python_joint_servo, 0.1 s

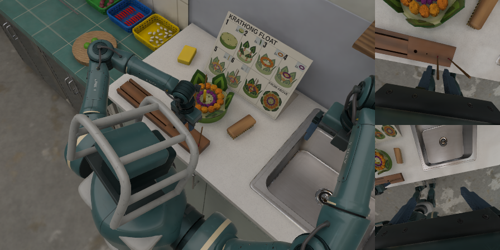R joints -12 146 39 72 -37 115 -159, 371 -305 1456, 0 0 -100, 0 -100 0, 110. L joints 103 44 -103 122 -86 79 -105, 378 139 1067, 4 -4 -100, -2 -100 4, 28. Torso joints 491. Base. Camera -86 -271 2109, 38 34 -86, 66 -75 0
right.servo_j([-0.207, 2.556, 0.680, 1.256, -0.652, 2.008, -2.771])
right.gripper.move(0.110)
left.servo_j([1.801, 0.775, -1.799, 2.132, -1.495, 1.381, -1.829])
left.gripper.move(0.028)
torso.move(0.491)
base.move(0.000, 0.000, 0.000)

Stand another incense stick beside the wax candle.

left.gripper.move(0.000)
